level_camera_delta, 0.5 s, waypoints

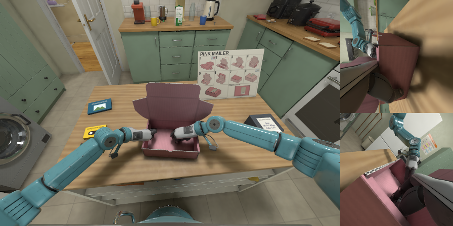R 35 562 311, -26 95 16, -96 -26 -2, 0, tips 12 43 121, 23 47 125, 4 50 126. L -112 548 350, 8 72 69, -100 6 5, 5, tips 15 -39 123, 21 -57 123, 5 -59 123. Base. Head 0 49. Camera 1379, 0 75 66, 100 0 0

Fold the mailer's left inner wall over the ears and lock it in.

R501507500500500499500t500500500i501503501m500499500 L502503500501501499495t504472486i499513495m500507497 B500500500
